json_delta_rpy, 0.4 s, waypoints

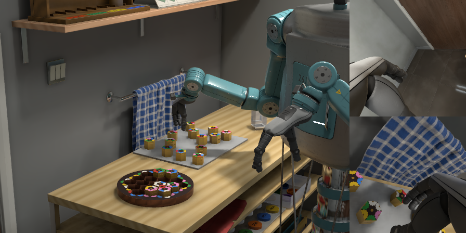R 245 -592 91, -2 1 -100, -11 -99 -1, 44, tips 15 17 125, 21 77 125, 4 76 125. L 412 216 258, 0 0 -100, -100 0 0, 96, tips 15 12 123, 21 -106 124, 4 -106 125. Base. Camera 1230 1255 767, -44 -85 -29, -89 46 0

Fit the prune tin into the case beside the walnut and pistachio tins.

{"right": {"position": {"x": -106.9, "y": -127.2, "z": -7.4}, "rotation": {"roll": -0.6, "pitch": -0.7, "yaw": -1.4}, "thumb": {"thumb_x": 0.1, "thumb_y": 0.2, "thumb_z": 0.0}, "index": {"index_x": 0.0, "index_y": 0.5, "index_z": 0.0}, "middle": {"middle_x": 0.0, "middle_y": 0.1, "middle_z": 0.0}}, "left": {"position": {"x": 0.1, "y": 0.0, "z": 0.3}}, "base": {"forward": 0.1, "left": -0.1, "turn_left": 0.0}}
